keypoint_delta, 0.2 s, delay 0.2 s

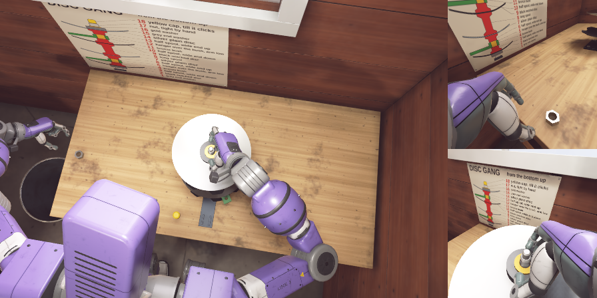R -40 1018 263, -46 89 2, -2 -3 100, 31, tips 16 15 107, 16 79 107, 6 44 73, -10 40 65. L -597 1282 375, 34 91 -25, -61 0 -80, 30, tips 15 -15 125, 15 -78 125, 6 -43 75, -10 -41 66. Base. Camera 1349, 0 97 26, 100 0 0

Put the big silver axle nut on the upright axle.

R536471498500500496500499505t500500500i500500500m500500502r500500501 L533523475504500504496500493t500496499i500503500m500500500r500500500 B500500500
